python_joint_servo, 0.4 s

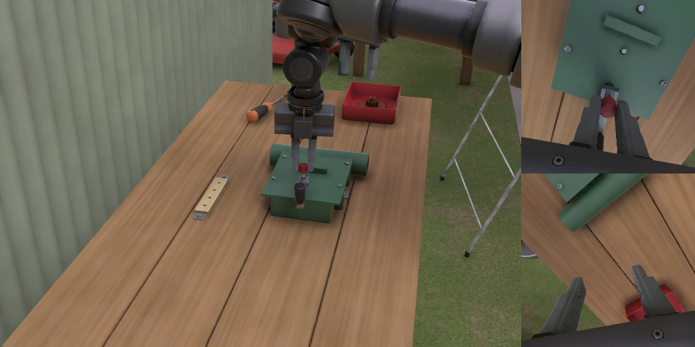R joints 109 32 -116 105 -71 12 -95, 521 -249 212, 0 0 -100, 97 -24 0, 54. L joints 98 -1 -119 82 -62 11 -80, 538 33 114, 0 0 -100, -96 -29 0, 18. Torso joints 799. Base. Camera 145 1076 721, 37 -79 -49, -91 -42 -1
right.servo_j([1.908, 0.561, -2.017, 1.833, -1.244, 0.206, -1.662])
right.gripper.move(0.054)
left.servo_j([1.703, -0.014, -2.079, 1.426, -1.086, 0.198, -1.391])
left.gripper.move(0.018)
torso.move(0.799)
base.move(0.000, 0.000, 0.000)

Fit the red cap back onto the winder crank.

left.servo_j([1.679, -0.019, -2.090, 1.413, -1.073, 0.182, -1.396])
left.gripper.move(0.001)
